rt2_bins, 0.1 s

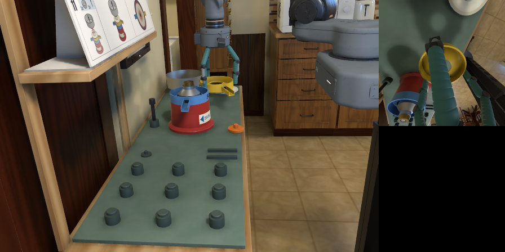R 448 -284 99, 1 -1 -100, -51 -86 0, 122. Camera 374 932 434, 14 -92 -38, -99 -12 -6

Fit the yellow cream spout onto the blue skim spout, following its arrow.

0 131 134 135 128 128 156 24
